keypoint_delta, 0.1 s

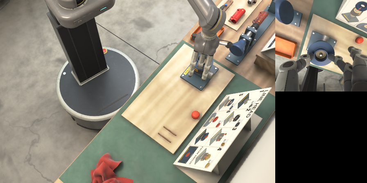R 226 1318 815, 0 100 1, -34 0 -94, 45, tips 0 -36 176, 30 94 177, 0 33 178, -30 94 176. Camera 1477, -5 89 44, 100 5 0

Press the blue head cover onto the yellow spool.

R500504501495501484506500512t500506499i500500500m500492498r500500500
